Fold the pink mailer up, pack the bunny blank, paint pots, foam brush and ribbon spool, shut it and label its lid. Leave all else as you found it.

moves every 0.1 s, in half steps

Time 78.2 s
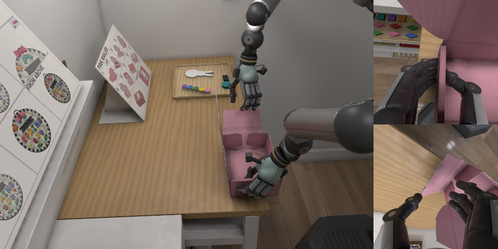C537 R536688532483595474564491424056t500462645i523548646m500536646r477536647e590587600 L534713445441581498497500600003t500519642i523498644m500498644r477498645e577606385

R505526566485452511500i500497500e561540561
R505526563484452513500i500497500
R504528555481452513500i500496500e546540538
R498528543479454516500e534540525
R496532527476458517500i500497500
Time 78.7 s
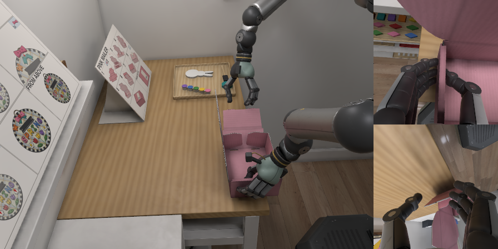C537 R536696546487587451592491461056t500462645i523544646m500536646r477536647e604597613 L534713445441581498497500600003t500519642i523498644m500498644r477498645e577606385

R494536513472462518500i500497500
R491538498471466520500i500497500 Lr500519489
R491538485472472518500i500496500
R495540468473478514500
R498532455480486509500i500496500
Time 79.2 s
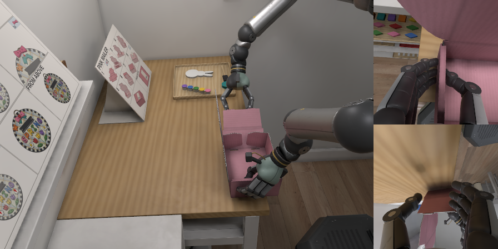C537 R534705544492570429599499488056t500462645i523540646m500536646r477536647e602607611 L534713445441581498497500600003t500519642i523498644m500498644r477498645e577606385

R501514449486496504500
R502490447496502499500i500497500
R506472448505508494500
R506460448510514490500
R509458448516520484500i500499500
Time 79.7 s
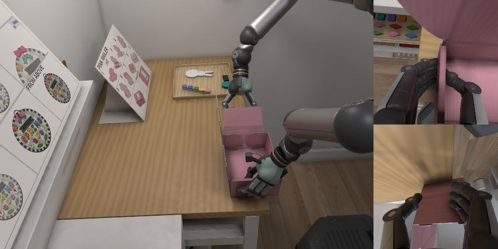C537 R535701528491570430598495482056t500462645i523537646m500536646r477536647e600608609 L534713445441581498498500600003t500519642i523498644m500498644r477498645e577606385

R512462448518526478500e485474490
R513466446519532477500e474472484
R515472447520536475500
R518478453520538475500
R519486458520540475500r500501499
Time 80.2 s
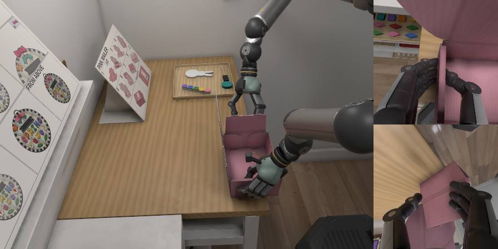C537 R538694516488583445586481453056t500462645i523536646m500536646r477535647e594602605 L534713445441581498497500600003t500519642i523498644m500498644r477498645e577606385

R516490461519544477500
R513494462518546478500
R509502464517544480500
R504506464517546483500r500504501
R500512466518548484500e446492430
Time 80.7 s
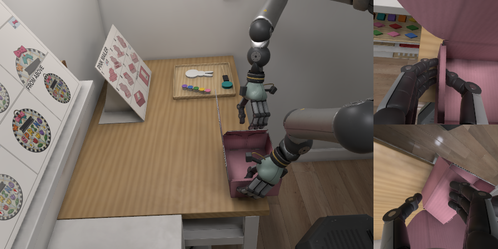C537 R541694507486593467550478416056t500462645i523536646m500535646r477534646e583599594 L534713445441581498497500600003t500519642i523498644m500498644r477498645e577606385

R497516466517548486500r500505502e447494426 Le498502506
R493520468516546490500
R490528474515542497500r500500501 Lt500478491i500516491m500515492
R484536482515538504500i500504501r500498500
R482542490514530514500
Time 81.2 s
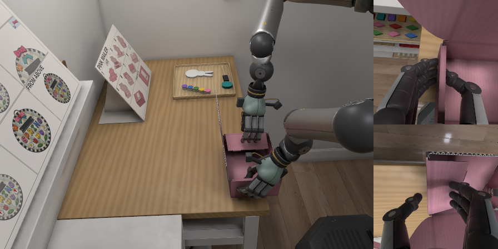C537 R539700500482597485516488402056t500462645i523535646m500536646r477537647e572600576 L534713445441581499498500600003t500519643i523498644m500498644r477498645e577606385

R483546499511522525500i500503501
R484544507507516532500
R486540514505508535500i500500501e498526490
R483532514499500536500i500498501
R480522515492496535500
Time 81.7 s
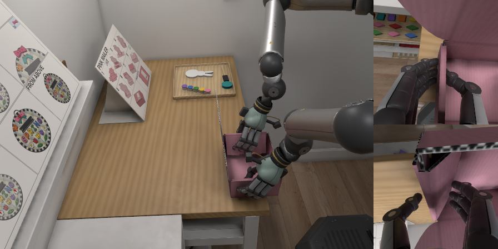C537 R532711502451587492506494400056t500462645i523540647m500536646r477536647e570608571 L534713445441581499498500600003t500519643i523498644m500498644r477499645e577606385

R484512513491496526500i500496500
R492504509496498515500i500495500
Ri500494499
R500500500
Ri500494499
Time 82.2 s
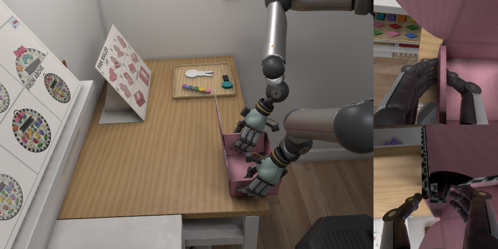C537 R531712503444582489508492401056t500462645i523538647m500536646r477536647e573610577 L534713445441581499497500600003t500520643i523498644m500499644r477499645e577606385

L503508500498500499500
Ri500495499
Rt500503500i500499500m500497501r500496500
Rt500505500m500495501r500494500
Rt500505500i500501500m500495500
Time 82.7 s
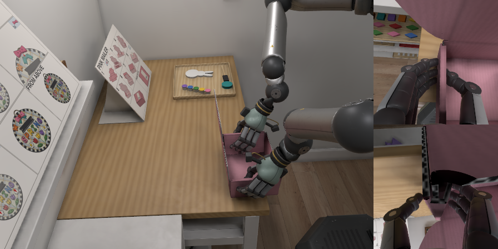C537 R531712503444582489508492401050t500465645i523538647m500533647r477533647e573611577 L534713445441581498497500600003t500520643i523498644m500499644r477499645e577606385

Rt500505500i500499500m500494500r500494500
Rt500505500i500499500m500499500r500494500
Rt500506500i500499500r500494500
Rt500506500r500494500
Rt500506500r500494500
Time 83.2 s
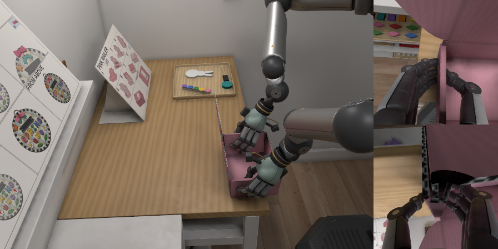C537 R531712503444582489508492401043t500472645i523538647m500532647r477526647e573610577 L534713445441581498497500600003t500520643i523498644m500499644r477499645e577606385

Rt500506500r500499500
Rt500506499m500499499r500499499
Rt500506500r500500499
Rt500506500
Rt500505500
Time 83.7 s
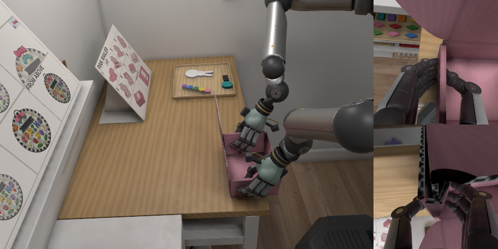C537 R531712503444582489508492401035t500479645i523538647m500532647r477526647e573610577 L534713445441581498497500600003t500520643i523498644m500499644r477499645e577606385

Rt500505500
Rt500505500
Rt500505500
Rt500505500
Rt500504499i500498500m500498500r500497500
